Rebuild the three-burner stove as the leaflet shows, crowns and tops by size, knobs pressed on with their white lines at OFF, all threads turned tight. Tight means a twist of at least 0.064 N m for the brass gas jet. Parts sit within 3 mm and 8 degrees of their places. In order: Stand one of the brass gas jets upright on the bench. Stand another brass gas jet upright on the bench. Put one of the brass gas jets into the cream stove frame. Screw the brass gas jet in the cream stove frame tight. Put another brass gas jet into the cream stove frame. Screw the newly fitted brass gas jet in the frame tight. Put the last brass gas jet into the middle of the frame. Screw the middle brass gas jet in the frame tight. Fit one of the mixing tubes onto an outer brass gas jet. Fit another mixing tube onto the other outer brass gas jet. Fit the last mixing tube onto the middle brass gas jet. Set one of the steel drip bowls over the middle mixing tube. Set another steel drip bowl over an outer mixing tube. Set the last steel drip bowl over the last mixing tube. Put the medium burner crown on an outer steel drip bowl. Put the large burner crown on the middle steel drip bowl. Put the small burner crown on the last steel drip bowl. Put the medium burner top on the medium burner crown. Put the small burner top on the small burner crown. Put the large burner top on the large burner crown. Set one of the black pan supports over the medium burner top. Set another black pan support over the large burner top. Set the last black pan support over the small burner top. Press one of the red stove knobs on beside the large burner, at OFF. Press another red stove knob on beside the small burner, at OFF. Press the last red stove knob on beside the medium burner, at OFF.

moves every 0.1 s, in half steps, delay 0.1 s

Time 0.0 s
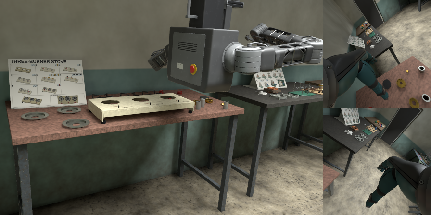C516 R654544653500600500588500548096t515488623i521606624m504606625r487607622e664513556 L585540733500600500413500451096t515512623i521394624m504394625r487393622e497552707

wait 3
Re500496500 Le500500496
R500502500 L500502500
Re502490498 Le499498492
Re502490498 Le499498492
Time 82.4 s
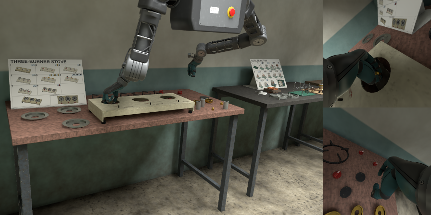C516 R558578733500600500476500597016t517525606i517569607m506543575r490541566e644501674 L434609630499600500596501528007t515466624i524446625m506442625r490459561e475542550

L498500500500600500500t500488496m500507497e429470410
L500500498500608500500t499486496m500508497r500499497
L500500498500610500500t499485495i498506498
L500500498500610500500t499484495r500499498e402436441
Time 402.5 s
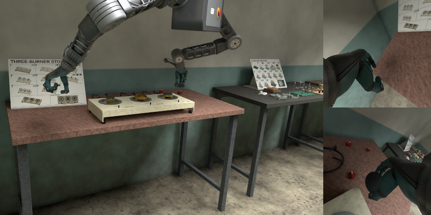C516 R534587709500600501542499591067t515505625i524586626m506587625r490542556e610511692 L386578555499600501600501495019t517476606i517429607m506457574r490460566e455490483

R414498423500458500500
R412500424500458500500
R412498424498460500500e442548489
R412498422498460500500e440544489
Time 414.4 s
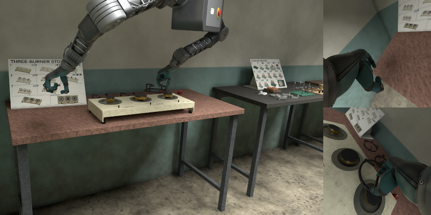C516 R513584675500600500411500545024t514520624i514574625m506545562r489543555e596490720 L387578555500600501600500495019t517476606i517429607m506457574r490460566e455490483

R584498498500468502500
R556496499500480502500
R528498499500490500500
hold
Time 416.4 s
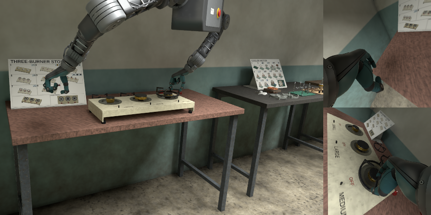C516 R529590674496600502404495527024t513520624i514574625m506545562r489543555e597483722 L387578555500600501600500495019t517476606i517429607m506457574r490460566e455490483

R500520500t503521495i504477494
R498512500t501507499i502492499
Rt500499500i500501500
hold
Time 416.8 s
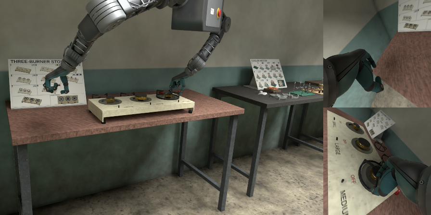C516 R529594674494600503404494527025t514520624i515574625m506545562r489543555e598486720 L387578555500600501600500495019t517476606i517429607m506457574r490460566e455490483

R500500500
hold
Rt502504500i501495500m500498511r501497510
Rt502509499i502491499m500498510r501498509
R500500502t502514498i502487498m500499505r500499504
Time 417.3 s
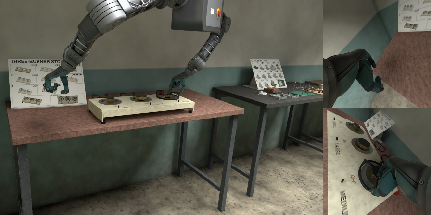C516 R529594674494600503404494527027t514518624i514575625m506544564r490542557e598486720 L387578555500600501600500495019t517476606i517429607m506457574r490460566e455490483

R498500504t501512498m500500497r500500497
Rt500506499i500495499m500500498r500500498
Rt500499500i500501500m500500501r500499501
Rt500497500i500503500
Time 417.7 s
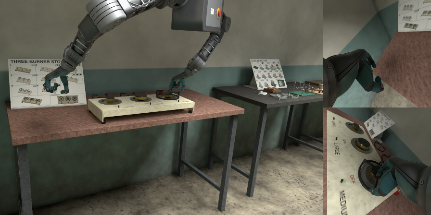C516 R529594675494600503404494527025t514519624i515574626m506543568r490540560e598486720 L387578555500600501600500495019t517476606i517429607m506457574r490460566e455490483

Rt500495500i500505500
hold
Ri500504500r500500501
Ri500502500m500500502r500500502
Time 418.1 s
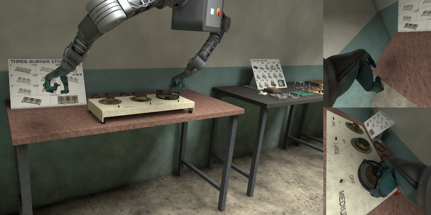C516 R529594675494600503404493527033t514514624i515580625m506543571r490540563e598486720 L386578555500600501600500495019t517476606i517429607m506457574r490460566e455490483

Rt501500500i500501500m500500503r500500503
R500486500t501497500i500503500m500500503
R500462500i500502500
R485450512
R459458529500500498500
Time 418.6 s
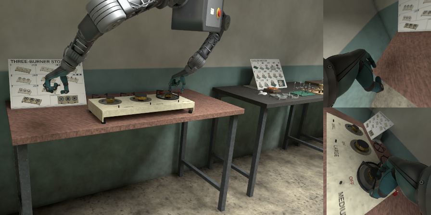C516 R529589675494600503404494527037t515511624i515582625m506543574r490540565e597484721 L387578555500600501600500495019t517476606i517429607m506457574r490460566e455490483

R431476548
R412490561498500498500
R405498568498500498500
R403500570498500498500
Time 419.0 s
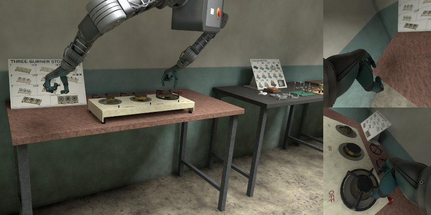C516 R515585685495600502404495527037t515511624i515582625m506543574r490540565e593479725 L387578555500600501600501495019t517476606i517429607m506457574r490460566e455490483

R403500568500500498500
R403500568500500498500
R403500568500500498500
R403500570498500498500
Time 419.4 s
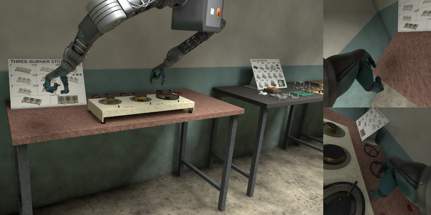C516 R493585700497600502404497527037t515511624i515582625m506543574r490540565e588488724 L386578555499600500600501495019t517476606i517429607m506457574r490460566e455490483

R403502568e452542502
R403504568500500498500
R411520563500500498500
R422548556
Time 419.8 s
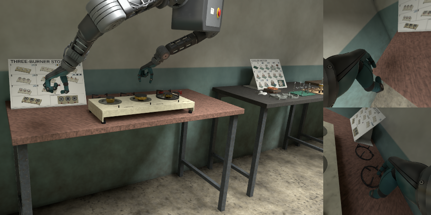C516 R476585712499600501404498527037t515511624i515582625m506543574r490540565e581495725 L386578555499600501600501495019t517476606i517429607m506457574r490460566e455490483

R446568539
R470572520500500500500
R491556507
R500528502
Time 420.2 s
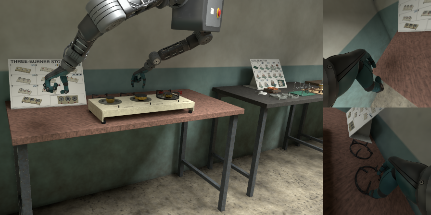C516 R466598719499600500404499527037t515511624i515582625m506543574r490540565e570506721 L386578555499600500600501495019t517476606i517429607m506457574r490460566e455490483

hold
hold
R500500500
R500504500
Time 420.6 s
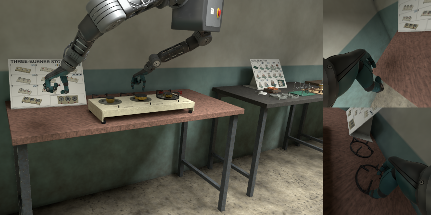C516 R467600719499600500404499527037t515511624i515582625m506543574r490540565e570508720 L386578555500600501600500495019t517476606i517429607m506457574r490460566e455490483

R498518500500500498500
R498536500
R498542500
R500542500
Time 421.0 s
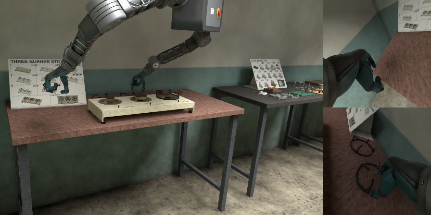C516 R466604719500600500404500527037t515511624i515582625m506543574r490540565e568509719 L386578555499600501600501495019t517476606i517429607m506457574r490460566e455490483

R502536500
R500532500
R500520500
hold
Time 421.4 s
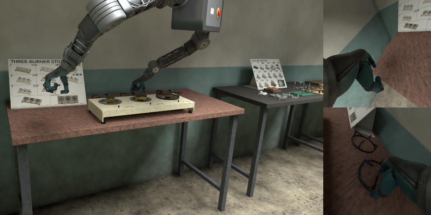C516 R466611719500600500404500527037t515511624i515582625m506543574r490540565e566513716 L386578555500600501600501495019t517476606i517429607m506457574r490460566e455490483

hold
Rt500507500i500494500
Rt500513500i500488500
Ri500488500
Rt500510500i500494500
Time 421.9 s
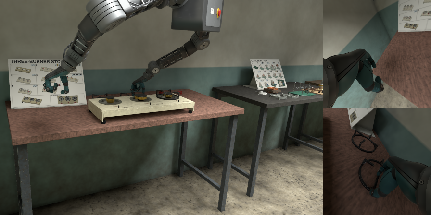C516 R466612719500600500404500527029t515516624i515577626m506543574r490540565e566514716 L386578555500600501600500495019t517476606i517429607m506457574r490460566e455490483

Rt500503500i501494499
Rt501514497i502483496m500500498r500501498
Rt502524493i504473492m500500497r500500497
Rt503527492i504472491m500500497
R500496500t503529492i504470491m500500497r500500497
R500470500m500500497r500500497
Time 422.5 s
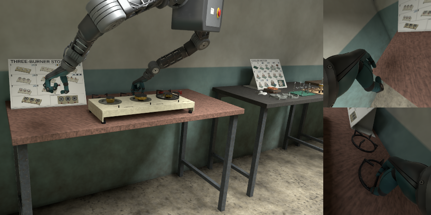C516 R466612719500600500404500527024t515520624i515573625m506543571r490540563e566514716 L386578555500600501600500495019t517476606i517429607m506457574r490460566e455490483

R500440500t502529492m500500497
R500406502m500500497r500501497
R502388496
R507386475m500500497r500501497e530440533
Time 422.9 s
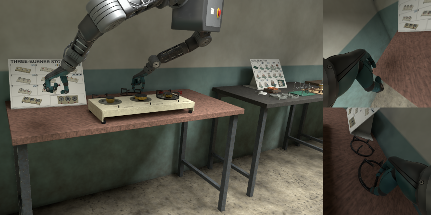C516 R467599719500600500404500527024t515519624i515573625m506543567r490541559e569509719 L387578555500600501600500495019t517476606i517429607m506457574r490460566e455490483

R514400448e527448525
R523430419
R528458400m500501498r500501499
R533484387
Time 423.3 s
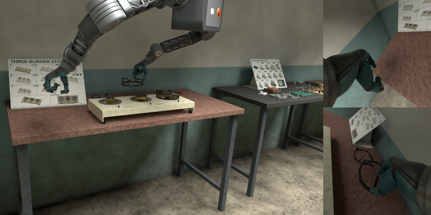C516 R470581707500600500404500527024t515519624i515573625m506543565r490541557e574499724 L386578555500600501600500495019t517476606i517429607m506457574r490460566e455490483

R533494385
R535498385
R535498385
R533498385
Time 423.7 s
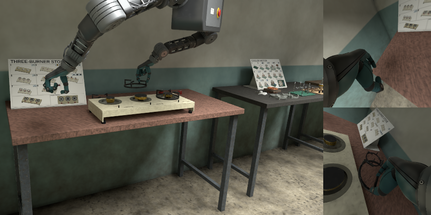C516 R477580684500600500404500527024t515519624i515573625m506544563r490542556e578504720 L387578555500600501600500495019t517476606i517429607m506457574r490460566e455490483

R533500385500498500500
R533498385
R533500389e500552452
R526510412e499544458
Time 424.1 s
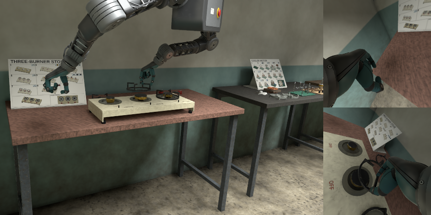C516 R484580662500600500404500526024t515519624i515573625m506544563r490542556e579514712 L387578555500600501600500495019t517476606i517429607m506457574r490460566e455490483

R517522442
R509520473
R503508490
hold
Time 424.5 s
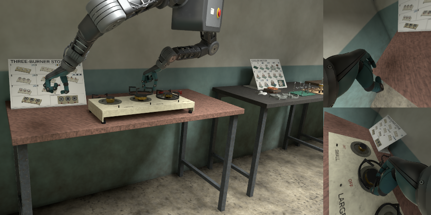C516 R487584651500600500404500526024t515519624i515573625m506544563r490542556e579521705 L387578555500600500600500495019t517476606i517429607m506457574r490460566e455490483

hold
R500498500500500502500
hold
hold
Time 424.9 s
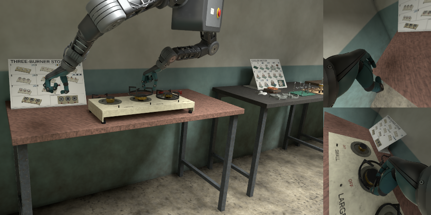C516 R487584651500600500404500526024t515519624i515573625m506544563r490542556e579522705 L386578555500600501600500495019t517476606i517429607m506457574r490460566e455490483

hold
R500518502502498504500
R502536504503496508500
R504542504503496508500
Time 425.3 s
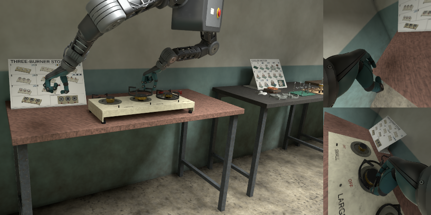C516 R487586651499600501403499526024t515519624i515573625m506544563r490542556e579522705 L386578555500600501600501495019t517476606i517429607m506457574r490460566e455490483

R502532504
R498524502
R498520500t501522495i503477494r500501500
Rt500508499i501492499r500501500
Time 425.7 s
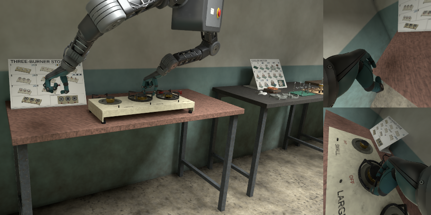C516 R488593652496600502403496524024t515519624i515573626m506544563r490542556e580522704 L386578555500600501600500495019t517476606i517429607m506457574r490460566e455490483

Rt500499500i500501500r500499500
Rt500499500i500501500r500499500
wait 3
R502502500
R504502500t500495500i500505500m500500501r500500501
Ri501506500m500499505r500499505
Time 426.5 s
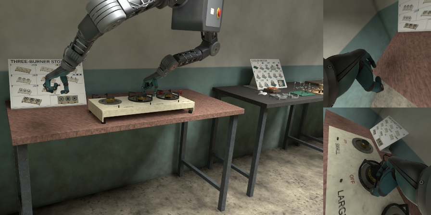C516 R488593652496600502403496524028t515517624i514575626m506544563r490542556e581523703 L386578555500600501600500495019t517476606i517429607m506457574r490460566e455490483

Rm500500506
Rt501499500i501502500m500500506r500499506
R500496500t501498500i500502500m500500506r500499505
R500476500m500499505r500499504
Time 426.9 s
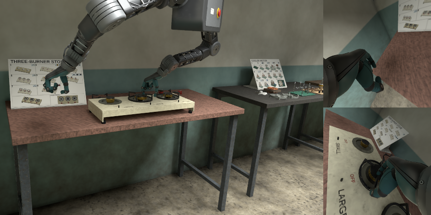C516 R488594652496600502403496524035t515513624i515581626m506544569r490541561e581522703 L386578555500600501600500495019t517476606i517429607m506457574r490460566e455490483

R496456504t500498500
R478452517r500500501
R454464534500500498500e468492522
R429480547e452498522
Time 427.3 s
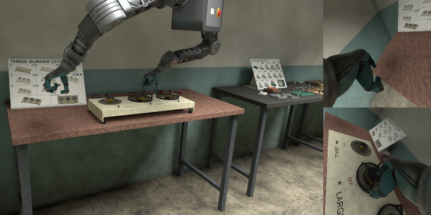C516 R487587653496600502403496524037t515511624i515582626m506543574r490540565e581521705 L387578555500600501600500495019t517476606i517429607m506457574r490460566e455490483

R414492558e446500516
R411500561e445502513
R411500563500500498500
R409500563
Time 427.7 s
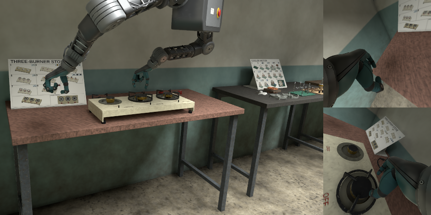C516 R469585665497600502403497524037t515511624i515582626m506543574r490540566e568521709 L386578555499600501600501495019t517476606i517429607m506457574r490460566e455490483

R409500563
R411502563498500500500
R411500563
R411500563
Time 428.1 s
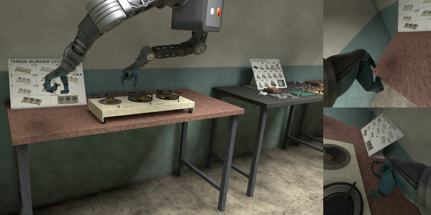C516 R453585676498600501403498524037t515511624i515582626m506543574r490540566e559521709 L386578555499600500600501495019t517476606i517429607m506457574r490460566e455490483

R409500563500500498500e428492500
R411504561e425490499
R412512561
R425540551500500500500
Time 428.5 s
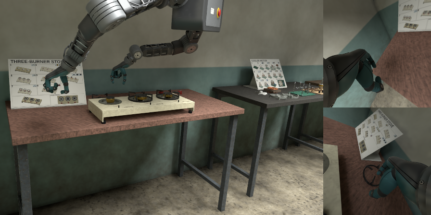C516 R435585688499600500403499524037t515511624i515582626m506543574r490540566e545520709 L386578555499600500600501495019t517476606i517429607m506457574r490460566e455490483

R442562539
R466570522500500500500
R487562510
R498540502
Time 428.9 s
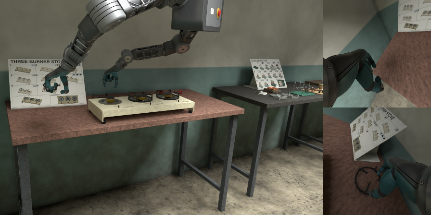C516 R422595696500600500403500524037t515511624i515583626m506543574r490540566e533521704 L386578555499600500600501495019t517476606i517429607m506457574r490460566e455490483

hold
hold
hold
hold
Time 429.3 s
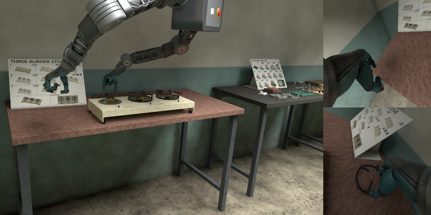C516 R422600697499600500403499524037t515511624i515583626m506543574r490540566e531522702 L387578555500600501600500495019t517476606i517429607m506457574r490460566e455490483

hold
hold
R502500500
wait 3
R500518500
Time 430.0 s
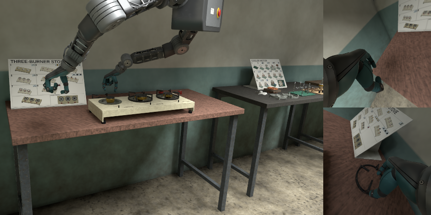C516 R422600697499600500403499524037t515511624i515583626m506543574r490540566e532522702 L386578555500600501600500495019t517476606i517429607m506457574r490460566e455490483

R498536502
R500546500
R498540500
R500536500
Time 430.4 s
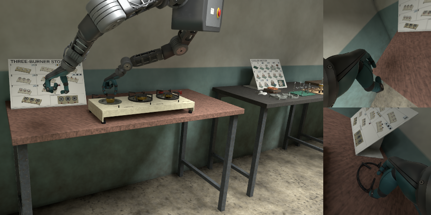C516 R422606697499600500403499524037t515511624i515583626m506543574r490540566e530524699 L386578555500600501600501495019t517476606i517429607m506457574r490460566e455490483

R500532500
R500520500
hold
hold
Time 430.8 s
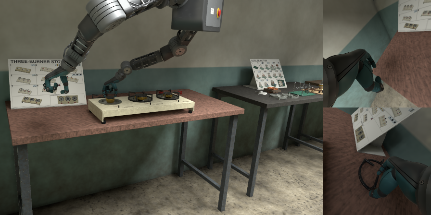C516 R422612697499600500403499524037t515511624i515583626m506543574r490540566e528525696 L386578555500600501600500495019t517476606i517429607m506457574r490460566e455490483

Rt500506500i500495500
Rt500512500i500489500
Ri500489500
Rt500511500i500492500
Rt500503499i501494499
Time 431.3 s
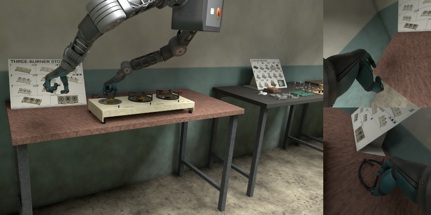C516 R422612697499600500403499524026t515519625i515575626m506543574r490540566e528525696 L386578555500600501600500495019t517476606i517429607m506457574r490460566e455490483

Rt501514497i502483496m500500498r500500498
Rt502524493i503473492m500500497r500500497
Rt502528492i503471491m500500497
R500496500t502529492i504470491m500500497r500500497
R500474500m500500497r500500497
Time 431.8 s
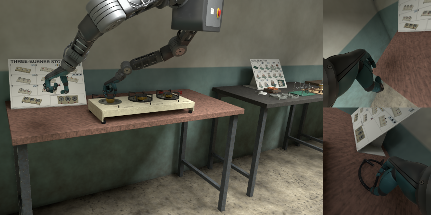C516 R422612697499600500403499524024t515520624i514573625m506543571r490540563e528525696 L386578555500600501600500495019t517476606i517429607m506457574r490460566e455490483

R500448500m500500497e513486529
R498416500m500500497r500501497
R498396498500500500500
R504390483m500500497r500501497
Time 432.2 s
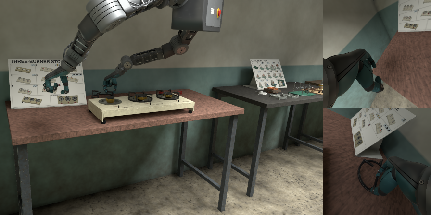C516 R422600697500600500403499525024t515520624i516573626m506543567r490541559e531523701 L386578555500600501600500495019t517476606i517429607m506457574r490460566e455490483

R512400464
R521422439
R526446416m500501498r500501499
R533472401500502500500
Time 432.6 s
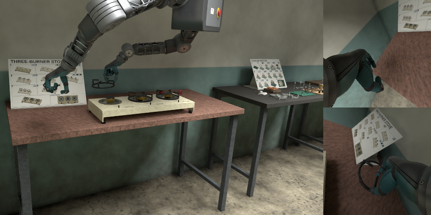C516 R426581686500600500403500525024t514520624i516573626m506543564r490541557e537521706 L387578555500600501600500495019t517476606i517429607m506457574r490460566e455490483

R534488395e510522479
R534498395e507524473
R534498395t504529492m500501499r500501499e504526469
R534500395e504528463
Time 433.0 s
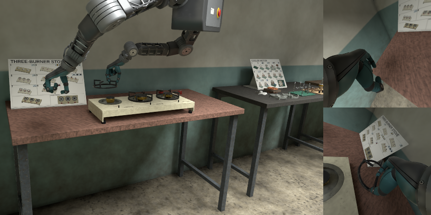C516 R432580668500600500403500526024t514520624i516573626m506544563r490542556e538524703 L387578555500600501600500495019t517476606i517429607m506457574r490460566e455490483

R534498395e501528460
R534498395e499528456
R534498395e496528452
R534500395500502500500e496526450
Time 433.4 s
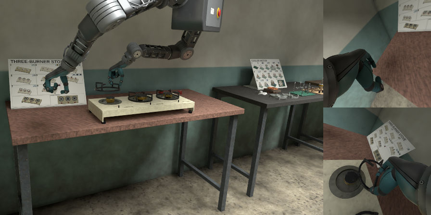C516 R440580644500600500403500526025t516520624i516573626m506545562r490543555e538531692 L387578555500600501600500495019t517476606i517429607m506457574r490460566e455490483

R532500400
R525510423
R516520450
R508518479
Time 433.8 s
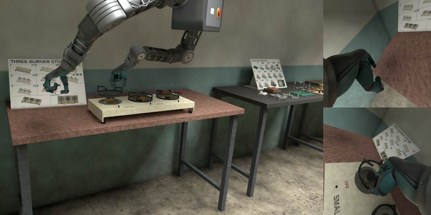C516 R446582629500600500404500526025t516520624i516573626m506545562r490543555e538535685 L387578555500600500600500495019t517476606i517429607m506457574r490460566e455490483

R501506494500500502500
hold
hold
hold
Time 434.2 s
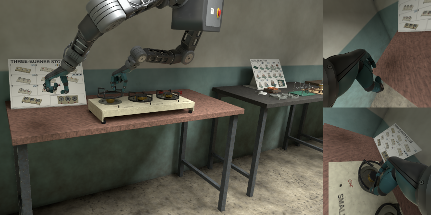C516 R446583627500600500404500526025t516520624i516573626m506545562r490543555e538536683 L387578555500600501600500495019t517476606i517429607m506457574r490460566e455490483

R504518502502500504500
R506536503503498508500
R508544503503498508500
R502532502
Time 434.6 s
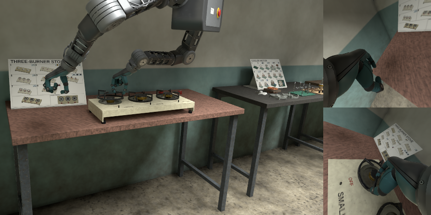C516 R447588628497600501403497526025t516520624i516573626m506545562r490543555e540536683 L387578555500600501600500495019t517476606i517429607m506457574r490460566e455490483

R498524502502500504500
R500520500t502522495i502477494
Rt501508499i501492499
R500504500t500499500i500501500
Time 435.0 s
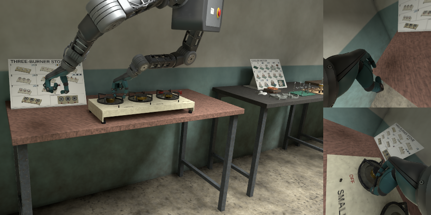C516 R447593628496600502403495525025t516519624i515573626m506545562r490543555e541537682 L387578555500600501600500495019t517476606i517429607m506457574r490460566e455490483

Rt500499500i501501500
hold
R500500500
Rt500501500
hold
Rt500495500i500506500m500499504r500498504
Ri499506499m500498507r500497506
Rm500499508r500497507
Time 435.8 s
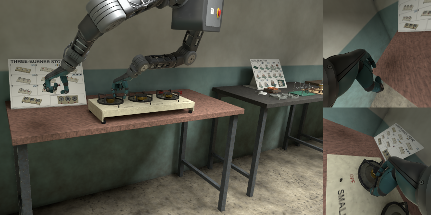C516 R447593628495600502403495526031t516515625i516578626m506544564r490542557e541537682 L386578555500600501600500495019t517476606i517429607m506457574r490460566e455490483

Rt499499500i499501500m500499507r500499506
R500492500t500498500i500502500m500500505r500500505
R500476500e495496509
R500464500e493494511
